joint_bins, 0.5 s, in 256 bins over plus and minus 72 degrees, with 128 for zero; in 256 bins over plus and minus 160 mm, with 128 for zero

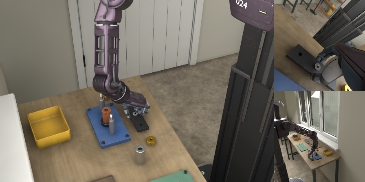R joints 58 43 -121 72 -64 58 36, 292 -254 20, 0 1 -100, -93 37 1, 34, tips 12 16 104, 20 63 105, 6 63 106, -9 36 47, -18 35 43. Torso joints 872. Base. Camera 929 442 939, -51 -55 -65, -73 68 0

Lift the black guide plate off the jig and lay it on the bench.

127 127 128 126 129 128 127 115 124 97 139 130 145 132 129 145 134 128 128 128 128 128 128 128 128 128 128
